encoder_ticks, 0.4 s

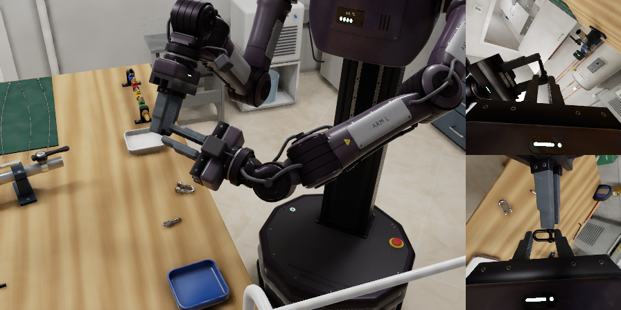R joints 29 2 1 110 1 -105 85, 605 -249 158, 55 -4 -83, 83 6 55, 39. L joints 65 -5 -61 33 -38 51 65, 620 -217 158, -2 -99 14, 85 -9 -51, 16. Torso joints 652. Camera 1267 219 665, -73 -36 -58, -44 90 1
2373,2074,2060,3297,2056,856,3012,39,2787,1995,1356,2420,1619,2628,2783,16,652

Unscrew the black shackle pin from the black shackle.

2373,2074,2060,3297,2056,856,3012,29,2792,2041,1214,2503,1859,2651,2376,16,652
